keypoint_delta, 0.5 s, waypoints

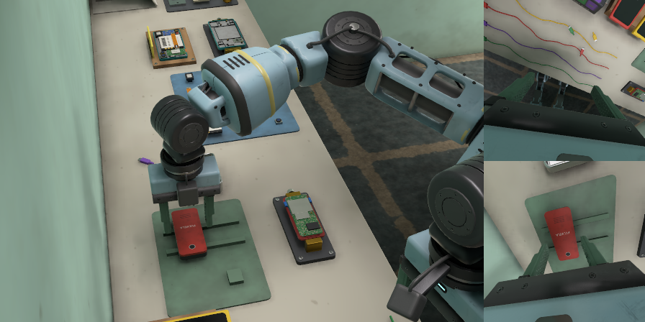R -107 753 779, -1 100 1, 98 1 22, 62. L 199 563 393, 0 100 0, -42 0 91, 110. Camera 805, -1 62 78, 100 2 0

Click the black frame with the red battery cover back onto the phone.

R499525501502501500502500501 L500500500
